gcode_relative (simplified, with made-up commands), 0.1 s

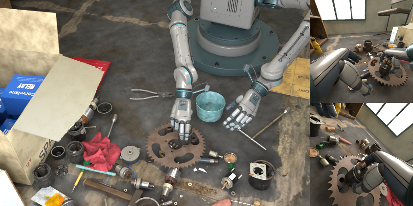R 766 63 105, 14 6 -99, 95 28 15, 53, tips 15 11 122, 24 79 123, 6 78 123, -9 31 78, -19 33 70. L 688 200 182, 23 -59 -77, -97 -20 -14, 85, tips 15 3 122, 21 -97 121, 5 -98 123, -13 -98 119, -28 -97 101. Camera 1613 375 1154, -63 -33 -70, -44 90 -3

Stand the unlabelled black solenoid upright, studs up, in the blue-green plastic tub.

T1 G91 G1 X0.0 Y0.0 Z0.0 A0.0 B0.0 C0.0 S48.2
T1 M100 (thumb) 0.5 11.6 -1.4
T1 M100 (middle) 0.0 1.2 -1.8
T1 M100 (ring) 0.0 -0.3 -1.8
T1 M100 (little) 0.5 -0.8 -2.1
T2 G91 G1 X0.0 Y0.0 Z0.0 A0.0 B0.0 C0.0 S85.1
